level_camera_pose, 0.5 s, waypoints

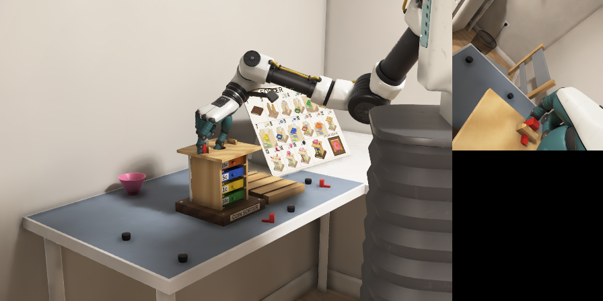R -45 339 1367, -26 97 -3, -65 -19 -74, 28, tips 15 18 124, 14 78 125, 6 45 63, -10 41 56, -22 41 51. Base. Camera 516, 0 24 97, 100 1 0
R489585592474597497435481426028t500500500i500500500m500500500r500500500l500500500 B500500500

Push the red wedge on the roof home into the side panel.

R489585592473596496436479426014t500499500i500499500r500502499l501499500
